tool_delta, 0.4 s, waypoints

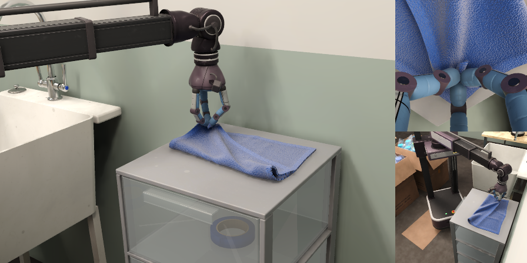R 11 417 1190, 0 100 0, -96 0 28, 2, tips 0 -10 143, 7 4 142, -10 2 142. Camera 1354, -1 35 94, 100 4 0

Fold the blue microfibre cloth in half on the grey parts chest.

R500500500500500500536t500476503i522513504m481515504
